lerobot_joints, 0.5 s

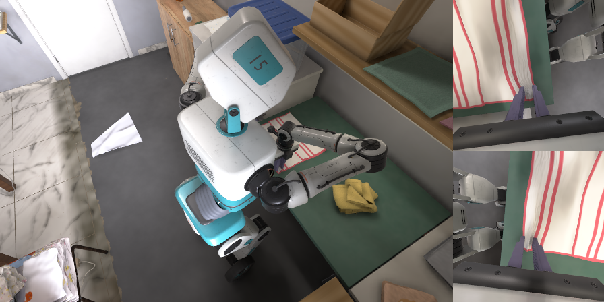R joints 101 20 -113 126 88 -69 22, 294 -53 453, 0 0 -100, 99 -13 0, 20. L joints 92 52 -105 133 81 -79 -17, 321 189 453, 0 0 -100, -99 13 0, 20. Torso joints 286. Base. Camera -238 -435 1452, 32 49 -81, 81 -58 -4
{"right_j1.pos": 101.4, "right_j2.pos": 19.7, "right_j3.pos": -112.6, "right_j4.pos": 125.7, "right_j5.pos": 88.0, "right_j6.pos": -68.6, "right_j7.pos": 21.9, "right_grip.pos": 16, "left_j1.pos": 91.9, "left_j2.pos": 52.5, "left_j3.pos": -105.4, "left_j4.pos": 132.5, "left_j5.pos": 81.3, "left_j6.pos": -79.2, "left_j7.pos": -17.0, "left_grip.pos": 16, "t1.pos": 286.2, "forward.pos": 0.0, "left.pos": 0.0, "turn_left.pos": 0.0}

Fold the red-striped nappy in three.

{"right_j1.pos": 101.1, "right_j2.pos": 20.0, "right_j3.pos": -112.7, "right_j4.pos": 124.6, "right_j5.pos": 88.1, "right_j6.pos": -68.5, "right_j7.pos": 20.4, "right_grip.pos": 6, "left_j1.pos": 91.5, "left_j2.pos": 51.9, "left_j3.pos": -105.3, "left_j4.pos": 130.8, "left_j5.pos": 81.5, "left_j6.pos": -78.9, "left_j7.pos": -18.1, "left_grip.pos": 6, "t1.pos": 285.7, "forward.pos": 0.0, "left.pos": 0.0, "turn_left.pos": 0.0}
